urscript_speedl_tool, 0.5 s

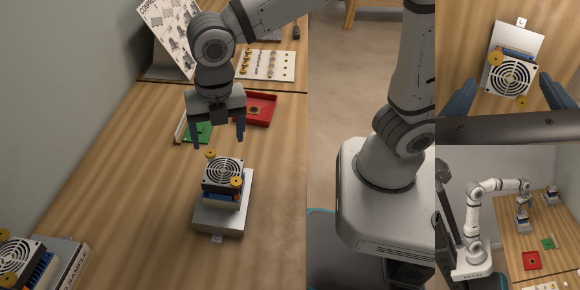R -25 453 466, 0 100 1, 98 0 18, 83. Camera 650, -4 71 70, 100 6 0

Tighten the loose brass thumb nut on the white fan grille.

speedl(in_tool([-0.081, 0.065, -0.059, 0.00, 0.01, -1.39]), a=5)
rq_move(24)
